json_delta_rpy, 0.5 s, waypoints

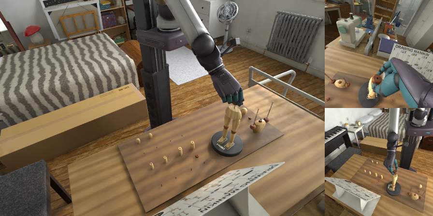R 567 -225 271, 17 33 -93, 86 -50 -2, 17, tips 16 24 124, 15 66 125, 6 45 62, -10 43 56, -22 42 51. Base. Camera 764 -793 721, -55 53 -64, 74 67 -8

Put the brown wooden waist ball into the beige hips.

{"arm": {"position": {"x": 0.2, "y": 0.3, "z": -19.8}, "grip": 0.02, "thumb": {"thumb_x": 1.1, "thumb_y": 11.1, "thumb_z": -2.1}, "index": {"index_x": 2.0, "index_y": -10.7, "index_z": -3.3}, "ring": {"ring_x": -0.1, "ring_y": 0.2, "ring_z": -0.1}, "little": {"little_x": 0.4, "little_y": 0.0, "little_z": -0.1}}, "base": {"forward": -0.2, "left": -0.2, "turn_left": 0.0}}
